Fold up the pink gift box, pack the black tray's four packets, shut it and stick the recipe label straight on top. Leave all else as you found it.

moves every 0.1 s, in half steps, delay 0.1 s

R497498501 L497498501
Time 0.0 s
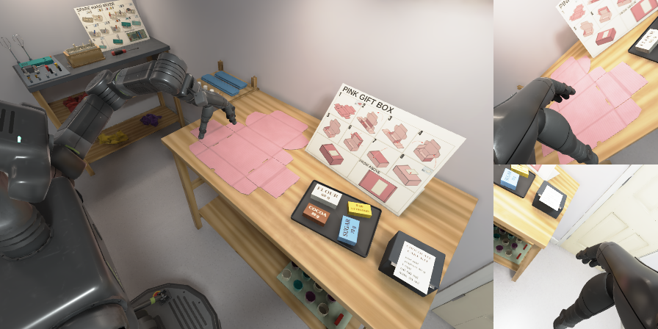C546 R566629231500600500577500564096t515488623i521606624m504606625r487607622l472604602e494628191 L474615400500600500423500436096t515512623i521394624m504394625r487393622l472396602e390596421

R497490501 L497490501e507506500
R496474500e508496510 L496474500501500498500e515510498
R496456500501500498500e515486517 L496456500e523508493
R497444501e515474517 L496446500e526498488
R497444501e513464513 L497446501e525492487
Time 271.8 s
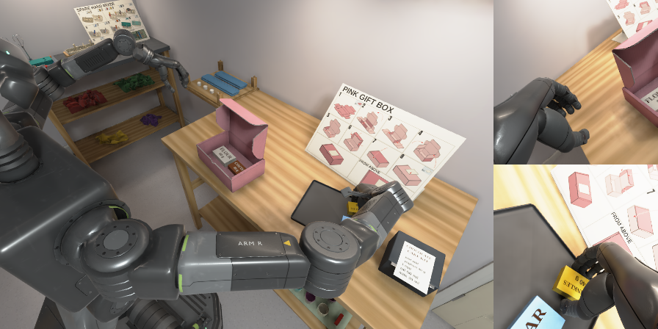C546 R589675369500600500521500598053t515513625i521581626m504581625r487582622l473583609e530605296 L429619470522597492414515451034t515478625i521428626m504429625r487428622l472426609e329598433

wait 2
Rt500506500i500494500m500494500r500494500l500495500
Rt500511500i500489500m500489500r500489500l500489500
Rt500505500i500498500m500499500r500494500l500494500
Ri500498500m500499500r500499500l499500500
Rt500505499i500496499m500498499r500499500l500497500
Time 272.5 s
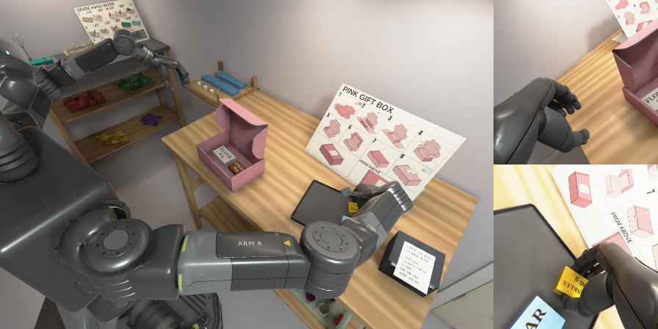C546 R589675369500600500521500598041t515519625i521575626m504575626r487574622l473575609e530605296 L429619470522597492414515451034t515478625i521428626m504429625r487428622l472426609e329598433

Rt500512498i500491499m500495499l500494500
R499498499t501518496i500489498m500494499r500497499
hold
R499482499t501518496i499489498m500494499l500498500
R499456499
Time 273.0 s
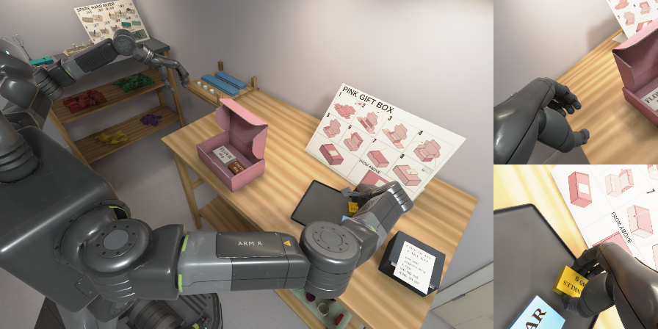C546 R589675369500600500521500598037t516521624i521573626m504573625r487573621l473570609e530605296 L429619470522597492414515451034t515478625i521428626m504429625r487428622l472426609e329598433

R486432503
R465420514e501446469
R436422526500504500500e501444460
R412430531500508500500e498448455
R389450526500514500500e496456451
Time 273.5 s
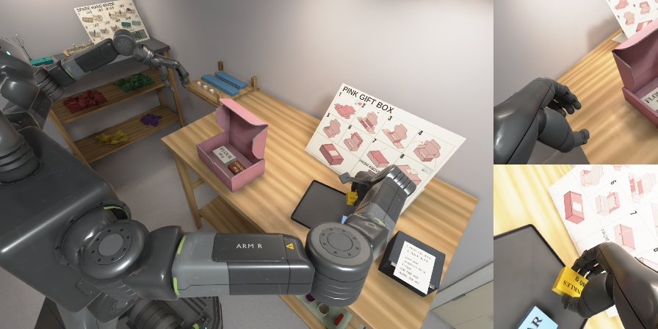C546 R581659372500600500523500597037t516521624i521573626m504573625r487573621l473569609e531593287 L429619470522597492414515451034t515478625i521428626m504429625r487428622l472426609e329599433

R375468518500522500500e494458451
R367482509500528500500e490466458
R364486509501530501500e493474475
R365490509500532503500e497484492
R366488510500532503500e499484507
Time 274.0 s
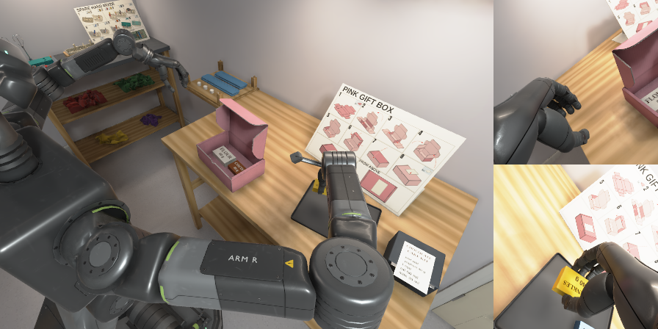C546 R550653376501600500542500591037t516521624i521573626m504573625r487573621l473569609e529586278 L429619470522597492414515451034t515478625i521428626m504429625r487428622l472426609e329599433

R367486509500532500500
R366488507500530500500
R364488509500532500500
R364488509500532503500e500474586
R367488509499530501500e492464607
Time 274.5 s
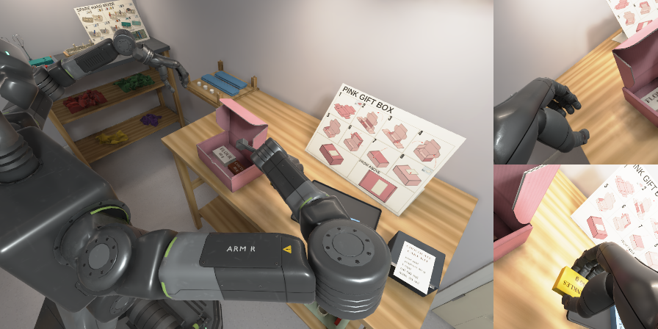C546 R517650378501600500565499576037t516521624i521573626m504573625r487573621l473569609e529581290 L429619470522597492414515451034t515478625i521428626m504429625r487428622l472426609e329599433

R369488513499530501500e482464627
R380492534500524500500e471476641
R395496567e460486645
R411500592e445488640
R417502600499500501500
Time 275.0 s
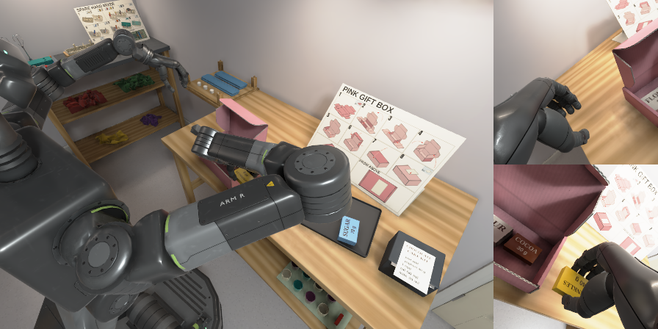C546 R487648388501600500578499563037t516521624i521573626m504573625r487573621l473569609e521576324 L429619470522597492414515451034t515478625i521428626m504429625r487428622l472426609e329599433

R417500600
R417498600
R424500601t500517496e421508598
R438506600
R469514605
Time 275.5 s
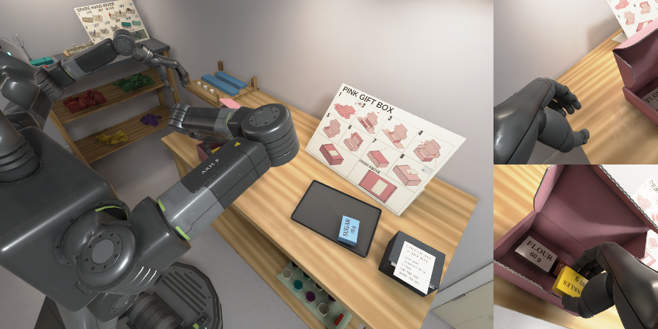C546 R467649414500600499578500563037t515521624i521573626m504573625r487573621l473569609e503577350 L429619470522597492414515451034t515478625i521428626m504429625r487428622l472426609e329598433

R512528608
R534526588
R528514547
hold
hold
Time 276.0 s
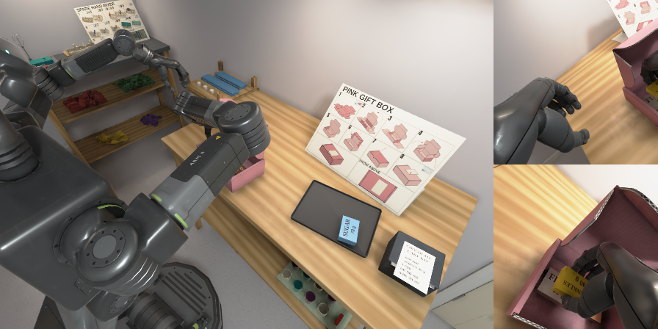C546 R468654435500600499578501563037t515521624i521572626m504573625r487573621l473569609e496584357 L429619470522597492414515451034t515478625i521428626m504429625r487428622l472426609e329598433

hold
R503498497
hold
R506500497
hold
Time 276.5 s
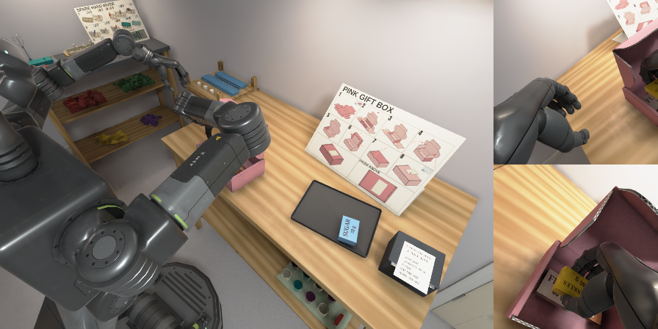C546 R468654434500600500578500563037t515521624i521572626m504573625r487573621l473569609e496584357 L429619470522597492414515451034t515478625i521428626m504429625r487428622l472426609e329598433

hold
hold
hold
R506544500e493518507
R510584504500502500500
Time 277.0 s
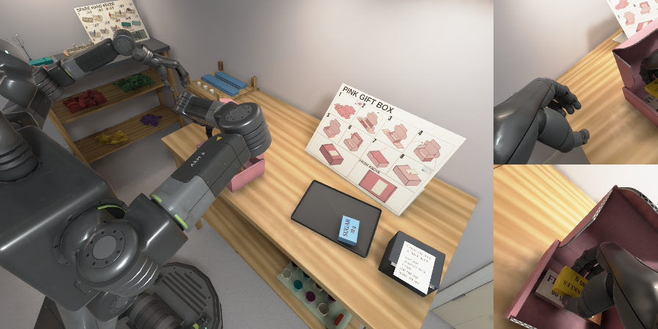C546 R469657434500600500578500563037t515521624i521572626m504573625r487573621l473569609e496585357 L429619470522597492414515451034t515478625i521428626m504429625r487428622l472426609e329598433

R509586502
R504550501
R503520497
hold
hold
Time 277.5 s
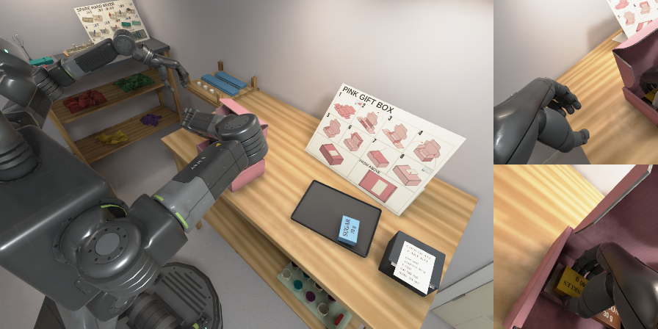C546 R470669435500600500578500562037t515521624i520572626m504573625r487573621l473569609e495593359 L429619470522597492414515451034t515478625i521428626m504429625r487428622l472426609e329598433

hold
Rt499517496m500494498r500499500
R501498499500500500500
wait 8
Rt500509499i500495499m500497499r500499500
Rt500499500i500499500m500499500r500499500
Ri500501500m500501500r500501500l500501500
Rt500499500i500502500m500502500r500502500l500502500
R500498497t500499500i500503500m500503500r500503500l500503500
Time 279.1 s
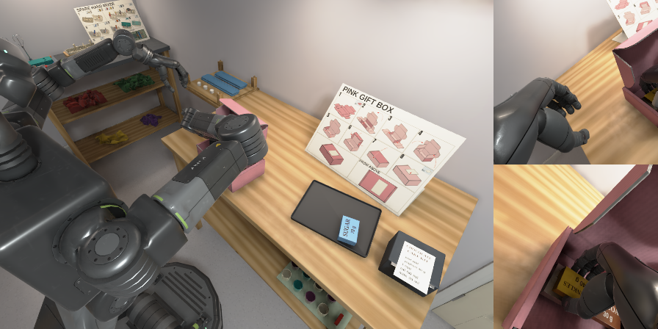C546 R471669435501600500578500562041t515518624i520574626m504574625r487574621l473570609e495593359 L429619470522597492414515451034t515478625i521428626m504429625r487428622l472426609e329598433

Rt500498500i500503500m500503500r500504500l500504500
Rt500492500i500508500m500508500r500508500l500511500
Rt500488500i500513500m500512500r500513500l500519499
Rt500484500i500516500m500516500r500516500l500519498
Rt500483500i500516500m500517500r501517500l500516496
Rt500487500i500512500m501513500r501512500l500510496
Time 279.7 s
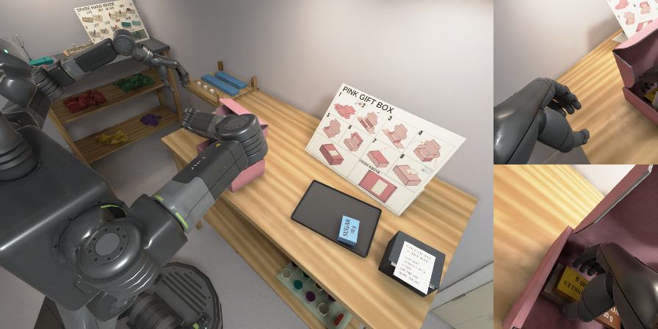C546 R471669435501600500578500562073t515503625i521591626m503591625r487592622l473593608e495593359 L429619470522597492414515451034t515478625i521428626m504429625r487428622l472426609e329598433

hold
hold
Rm500501500r500501500
R498472496
R495424493
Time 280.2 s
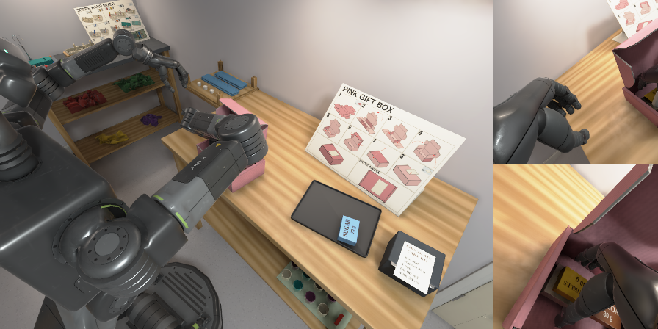C546 R470669435501600500578500562093t515493624i521601626m504601625r488601622l473600605e495592359 L429619470522597492414515451034t515478625i521428626m504429625r487428622l472426609e329598433

R484400470e513438482
R469412433e520438475
R471446401e532452465
R498468390e547464451
R533482387e562474432
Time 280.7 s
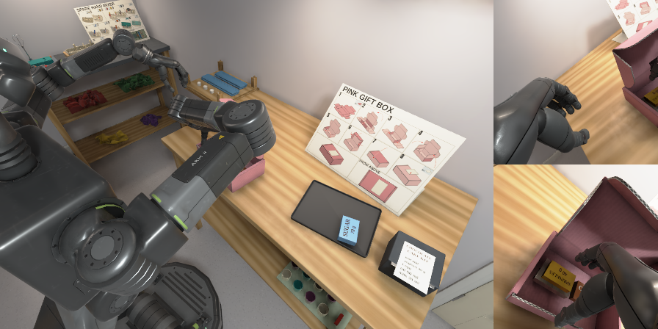C546 R465651422501600501578499562093t515493624i521600626m504601625r488601622l473600605e502579351 L428619470522597492414515451034t515478625i521428626m504429625r487428622l472426609e329598432

R563490390e575484414
R580498389e578490400
R586496391e574494389
R583498392e565496381
R583496392e558498369
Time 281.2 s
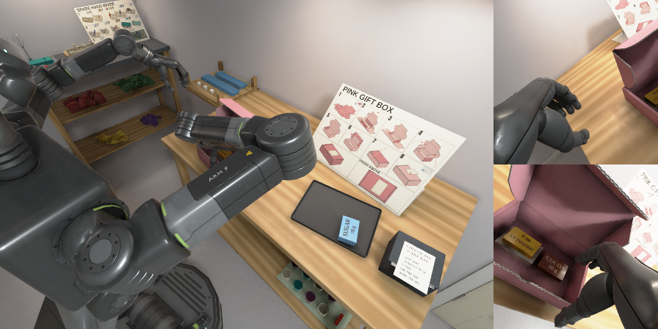C546 R482649395501600501578499562093t515493624i521600626m504601625r488601622l473600605e520576326 L429619470522597492414515451034t515478625i521428626m504429625r487428622l472426609e329598432

R590502401497496500500e552514358
R604500425499490501500e540520350
R618504442499482501500e527526346
R625510452500478500500e511530358
R628508457501478499500
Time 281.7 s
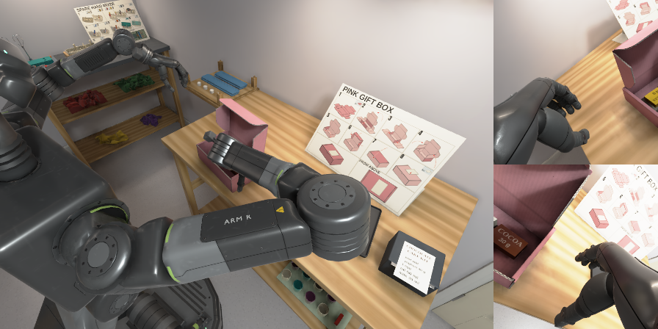C546 R507650376500600500572500569093t515493624i521600626m504601625r488601622l473600605e529581289 L429619470522597492414515451034t515478625i521428626m504429625r487428622l472426609e329598433

R627508459500478500500
R627508456500478500500
R624506459501476499500
R625506458500476497500
R627508459500476497500
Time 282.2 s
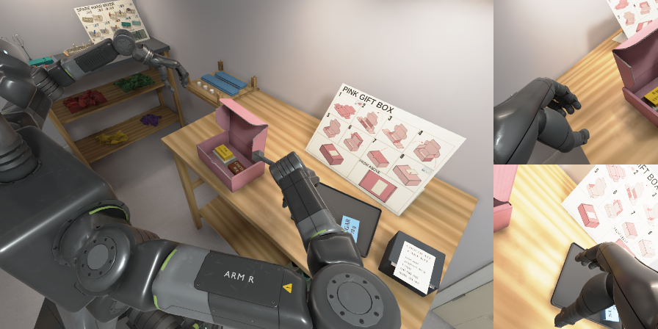C546 R539652365499600500558500582093t515493624i521600626m504601625r488601622l473600605e526589266 L429619470522597492414515451034t515478625i521428626m504429625r487428622l472426609e329598433

R627506459501478499500
R627508459500478500500
R620518452500480497500
R605538441500488497500
R575540444
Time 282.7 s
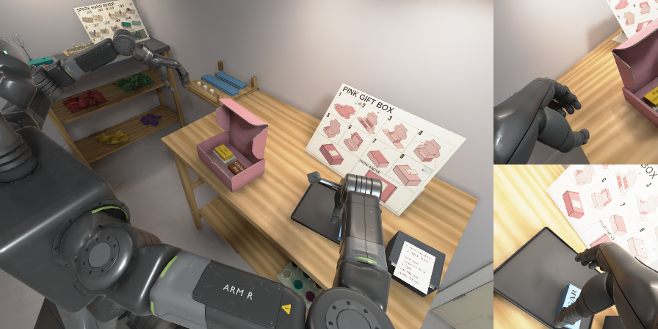C546 R571656355500600500542500591093t515493624i521600626m504601625r488601622l473600605e526592265 L429619470522597492414515451034t515478625i521428626m504429625r487428622l472426609e329598433

R538524467
R508502491
hold
hold
hold
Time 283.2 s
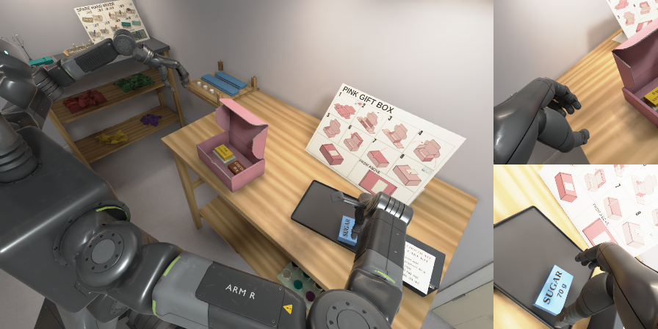C546 R578660349500600500542500591093t515493624i521600626m504601625r488601622l473600605e526594264 L429619470522597492414515451034t515478625i521428626m504429625r487428622l472426609e329598433

hold
R496498499
R493496502
hold
hold
hold
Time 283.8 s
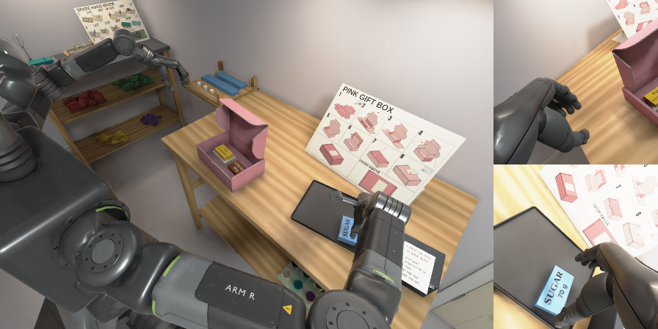C546 R577660349500600500542500591093t515493624i521600626m504601625r488601622l473600605e526594264 L429619470522597492414515451034t515478625i521428626m504429625r487428622l472426609e329598433

R493518499
R490538499500498500500
R490548499
R494542500
R496538499
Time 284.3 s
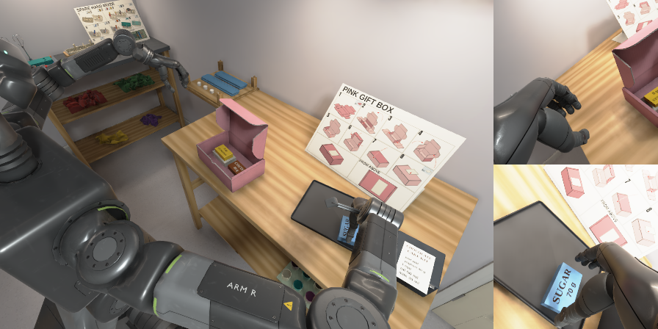C546 R576669349500600500541500591093t515493624i521600626m504601625r488601622l473600605e527595266 L429619470522597492414515451034t515478625i521428626m504429625r487428622l472426609e329598433

R499534499e503502511
R499520499
hold
hold
hold
R499498499
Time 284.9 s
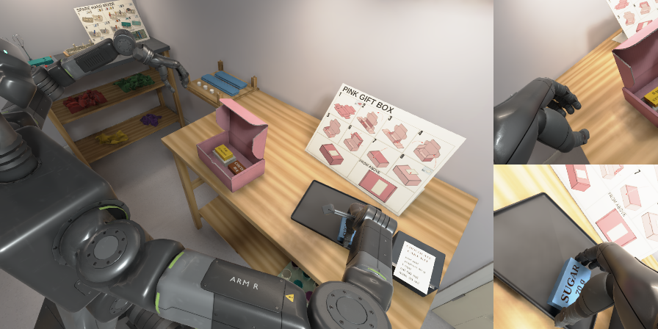C546 R576674349500600500541500591093t515493624i521600626m504601625r488601622l473600605e527596267 L429619470522597492414515451034t515478625i521428626m504429625r487428622l472426609e329598433

hold
Rt500505500i500498500m500495500r500495500l500496502
Rt500510500i500493500m500489500r500489500l500491504
Rt500510500i500491499m500490500l500496502
Rt500503500i501493499m500495500r500495500l500496502
Rt500503501i500504500m500501500r499500500l500499500
Rt500512501i500502501m500499500r500499500
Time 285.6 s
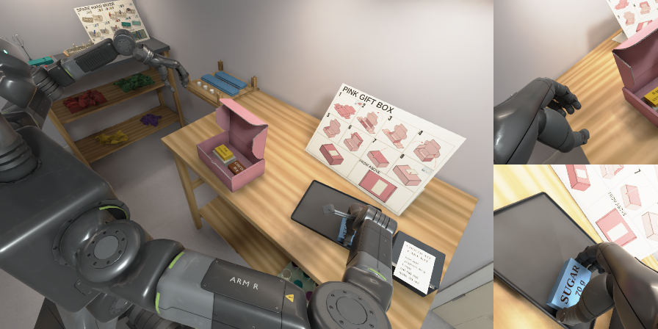C546 R576674349500600500541500591080t515498624i521592625m504592625r488592622l473593608e527596267 L429619470522597492414515451034t515478625i521428626m504429625r487428622l472426609e329598433

Rt500519501i500496502m500498500
Ri500493501m500495500
R497482500i500493501m500493500r501497500
R497454500t499515500
R486428509
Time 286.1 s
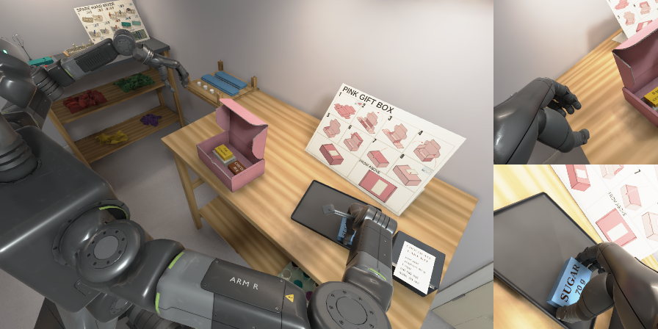C546 R576672349500600500541500591078t516502625i521595626m504594626r488594621l473593608e527595266 L429619470522597492414515451034t515478625i521428626m504429625r487428622l472426609e329598433

R466416523r500496500
R437422537500502500500
R411434546500506500500
R389452547500512500500e497484494 Le500502500
R375470542500518500500e499486501
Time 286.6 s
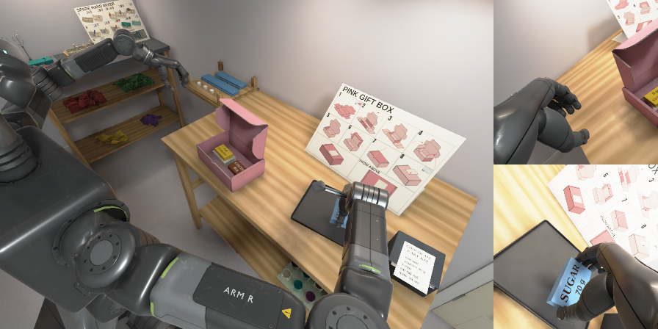C546 R563655357501600500543500590078t516502625i521594626m504594626r487593621l473593608e525592263 L429619470522597492414515451034t515478625i521428626m504429625r487428622l472426609e329598433

R369484537499522501500e505488513
R366488534499524501500t498516500e510490528
R367488533501524501500e512482543
R366488534501524501500e516476566
R367488536501524501500e517470588
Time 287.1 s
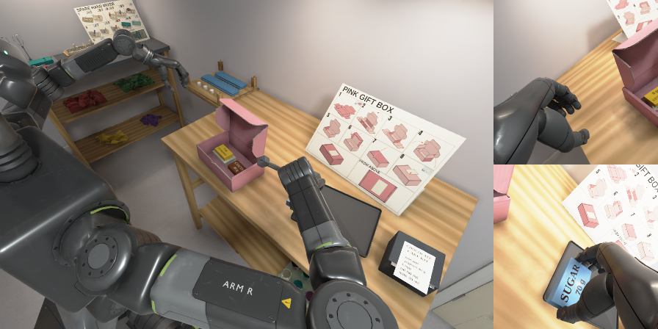C546 R530651366501600500560499580078t515502625i521594626m504594626r487593621l473593608e528588271 L429619470522597492414515451034t515478625i521428626m504429625r487428622l472426609e329598433

R366490534499524501500e514468615
R366490534499524501500e506466636
R368488534500524500500e493466653
R375492545501520501500e478472664
R385494566501514501500e461480667
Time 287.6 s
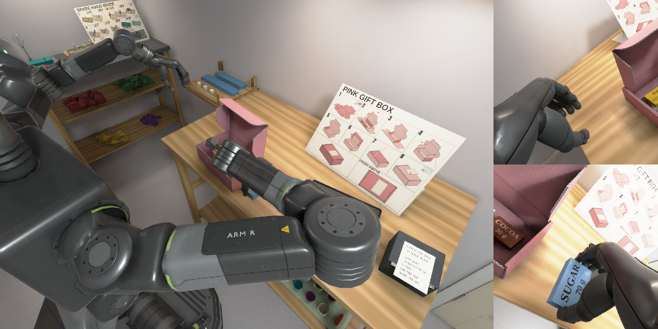C546 R497649375501600500575499566078t515502625i521594626m504594626r487594621l473593608e528580305 L429619470522597492414515451034t515478625i521428626m504429625r487428622l472426609e329598433

R400498585e448484655
R408502598499502501500 Le501506501
R430502601
R462504598
R511520589
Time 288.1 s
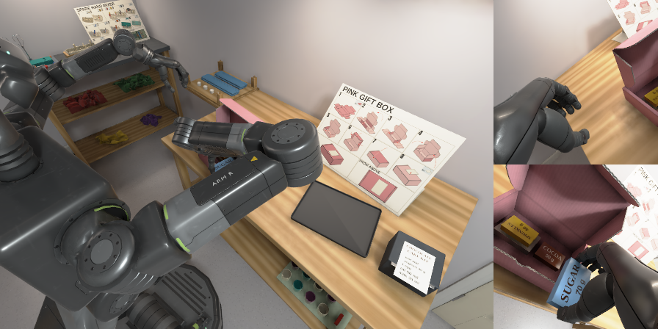C546 R475649398501600500578500563078t515502625i521594626m504594626r487594621l473593608e514578337 L429618470522597492414515451034t515478625i521428626m504429625r487428622l472426609e329599433

R562526586
R577524565
R551514530
hold
R503498497
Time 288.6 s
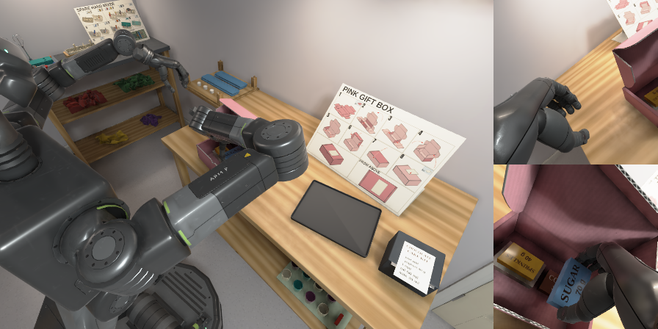C546 R484654414500600499578501563077t515502625i521594626m504594626r487594621l473593608e514583339 L429619470522597492414515451034t515478625i521428626m504429625r487428622l472426609e329599433

hold
R504504498
R509542502
R513580506e495542514
R510582504
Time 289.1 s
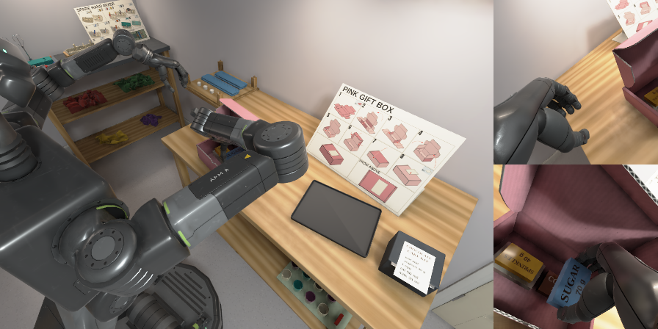C546 R485660415500600500578500563078t515502625i521594626m504594626r487594621l473593608e514588341 L429619470522597492414515451034t515478625i521428626m504429625r487428622l472426609e329599433

R504550501
R500520497
R501504496
Rt498516500i499495500m501494499r501496501
hold
